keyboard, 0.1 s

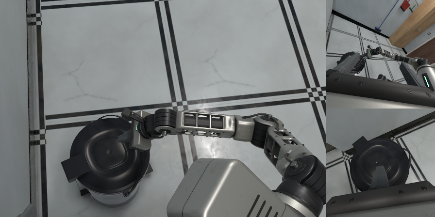R -42 1290 495, -59 81 4, 5 0 100, 0. L -158 879 167, 44 31 84, 86 -41 -30, 110. Camera 1718, 6 90 42, 100 -7 0

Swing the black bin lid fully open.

R> d21 f4 w9 q2
